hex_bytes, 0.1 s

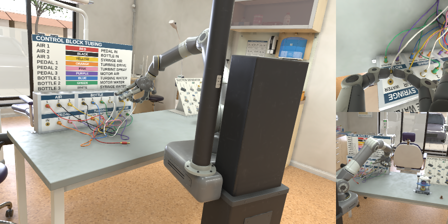R -177 301 1420, -47 87 13, -68 -26 -69, 5, tips 0 -17 158, 30 126 156, 0 12 160, -30 118 163. Base. Camera 1283, 2 24 97, 100 -10 0

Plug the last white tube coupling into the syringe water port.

7B180782680B80F81EFFF800800800800800800800800800800800800800800800
